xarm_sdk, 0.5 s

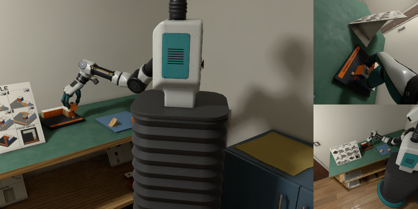R 587 -381 95, 18 -16 -97, 66 75 0, 31, tips 15 23 124, 24 69 125, 6 69 125, -10 43 56, -22 42 50. Base. Camera -100 1121 639, 14 -94 -32, -99 -15 1
arm.set_servo_cartesian([586.6, -381.1, 95.0, -179.8, 14.2, 138.8])
arm.set_gripper_position(274)
arm.move_thumb(14.7, 23.0, 124.1)
arm.move_index(23.9, 68.8, 125.4)
arm.move_middle(6.4, 69.1, 125.5)
arm.move_ring(-9.8, 43.3, 55.5)
arm.move_little(-22.0, 41.8, 50.5)
base.move(0.0, 0.0, 0.0)

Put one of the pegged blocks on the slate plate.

arm.set_servo_cartesian([584.7, -381.1, 70.4, -180.3, 13.9, 139.2])
arm.set_gripper_position(144)
arm.move_thumb(16.0, 40.0, 120.1)
arm.move_index(22.9, 60.2, 123.5)
arm.move_middle(6.1, 60.9, 123.0)
arm.move_ring(-9.9, 42.7, 55.8)
arm.move_little(-21.4, 41.0, 50.9)
